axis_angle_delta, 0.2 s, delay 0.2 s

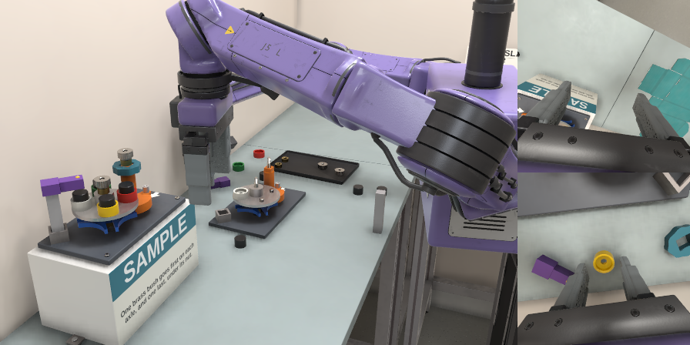R 639 -205 41, 0 0 -100, 18 98 0, 48. L 450 351 324, 0 0 -100, 0 100 0, 94. Base. Camera 239 1045 653, 18 -90 -41, -98 -20 -1

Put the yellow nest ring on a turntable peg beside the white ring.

right position: 0.1 0.0 -2.5; rotation: 0.05 -0.94 0.33 0.1
left position: 0.0 0.0 0.0
base: 0.0 0.0 0.0
